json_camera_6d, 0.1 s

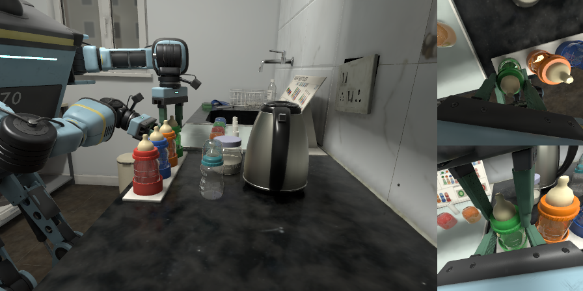R -150 -24 834, 92 39 4, -8 27 -96, 55. L -147 -59 825, -2 96 27, -52 22 -82, 57. Base. Camera 276, 3 -96 -27
{"right": {"position": [-0.150, -0.024, 0.834], "rotation": [0.384, -0.881, -0.276, -0.076, 0.268, -0.961], "gripper": 0.055}, "left": {"position": [-0.147, -0.059, 0.825], "rotation": [0.852, 0.154, -0.501, -0.524, 0.222, -0.822], "gripper": 0.057}, "base": [0.000, 0.000, 0.000]}

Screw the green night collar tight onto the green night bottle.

{"right": {"position": [-0.151, -0.024, 0.834], "rotation": [0.380, -0.881, -0.281, -0.071, 0.275, -0.959], "gripper": 0.045}, "left": {"position": [-0.146, -0.059, 0.824], "rotation": [0.776, 0.181, -0.604, -0.630, 0.199, -0.750], "gripper": 0.045}, "base": [0.000, 0.000, 0.000]}
